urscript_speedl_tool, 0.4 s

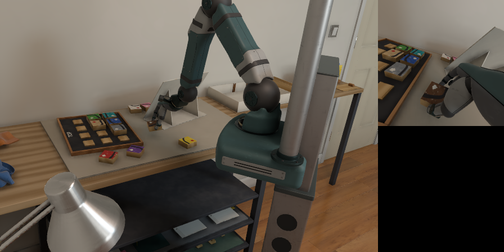R -93 638 1424, -39 92 -7, -28 -5 96, 33, tips 15 13 124, 16 78 125, 6 45 63. Base. Camera 708, 3 41 91, 100 -8 0

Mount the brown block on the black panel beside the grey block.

speedl(in_tool([0.218, -0.054, 0.085, 0.15, 0.13, -0.29]), a=5)
rq_move(207)
set_thumb([0.000, 0.000, 0.000])
set_index([0.000, 0.000, 0.000])
set_middle([0.000, 0.000, 0.000])
set_base([0.000, 0.000, 0.000])
